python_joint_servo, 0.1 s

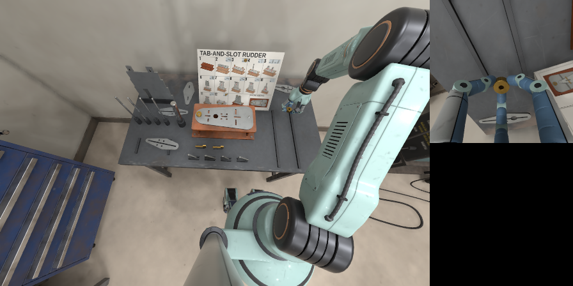R joints 17 42 91 4 39 -60, 509 -168 842, 1 0 -100, 77 64 1, 22, tips 0 -19 146, 17 9 146, -16 10 146. Torso joints 276. Base. Camera 29 213 1500, 37 2 -93, 5 -100 0
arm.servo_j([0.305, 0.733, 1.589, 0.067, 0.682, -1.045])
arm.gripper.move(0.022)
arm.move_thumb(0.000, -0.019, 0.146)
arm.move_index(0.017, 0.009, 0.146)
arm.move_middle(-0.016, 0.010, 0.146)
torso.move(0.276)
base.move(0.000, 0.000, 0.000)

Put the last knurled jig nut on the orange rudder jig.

arm.servo_j([0.252, 0.676, 1.669, 0.054, 0.666, -1.297])
arm.gripper.move(0.008)
arm.move_thumb(0.000, -0.011, 0.143)
arm.move_index(0.007, 0.004, 0.141)
arm.move_middle(-0.006, 0.003, 0.141)
